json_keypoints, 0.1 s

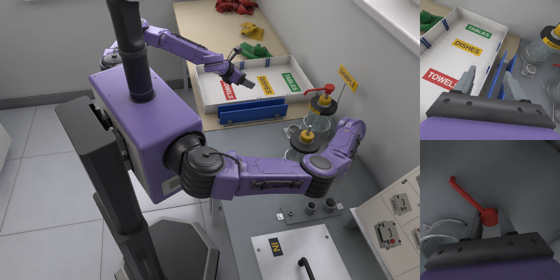R 631 -299 26, 0 0 -100, 22 -98 0, 36. L 575 168 178, 76 -12 -64, -16 -99 0, 62. Base. Camera -161 -609 962, 39 55 -74, 82 -57 0
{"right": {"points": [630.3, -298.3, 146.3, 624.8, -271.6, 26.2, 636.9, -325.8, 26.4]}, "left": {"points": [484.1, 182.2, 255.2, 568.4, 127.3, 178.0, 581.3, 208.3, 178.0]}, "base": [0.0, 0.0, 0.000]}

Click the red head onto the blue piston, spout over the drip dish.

{"right": {"points": [623.8, -315.9, 193.2, 614.9, -295.0, 73.2, 632.9, -337.0, 73.2]}, "left": {"points": [483.7, 182.1, 255.4, 568.1, 127.2, 178.3, 581.0, 208.3, 178.3]}}
